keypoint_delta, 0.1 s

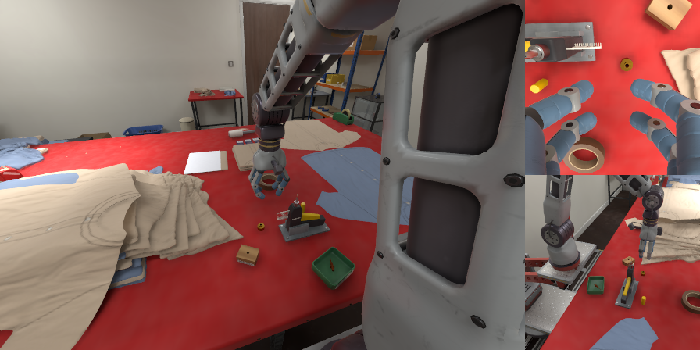R 20 360 454, 1 100 0, -96 1 -28, 35, tips 19 -25 146, 18 26 146, -18 25 146, -18 -25 147. Base. Camera 527, 0 55 83, 100 0 0

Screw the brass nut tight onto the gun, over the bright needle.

R482553502493501500502500503t500500500i500500500m500500500r500500500 B500500500
